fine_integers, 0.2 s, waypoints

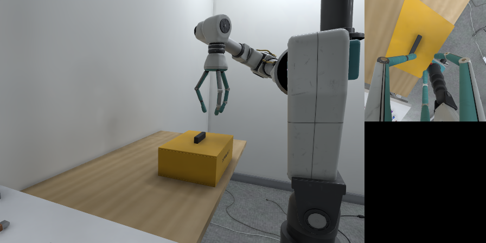R 323 -254 230, 0 -2 -100, -100 -4 0, 57, tips 0 -35 199, 30 18 200, -30 17 199. Base. Camera 78 539 343, 42 -89 -19, -90 -43 2
32274,-25392,22993,22582,-21656,141,5672,0,-3463,19926,3032,1751,19951,-3009,1717,19925,0,0,0

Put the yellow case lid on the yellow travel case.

30561,-25443,24987,22526,-21595,58,5654,0,-3482,19928,3017,1701,19880,-3014,1684,19921,-12,8,1
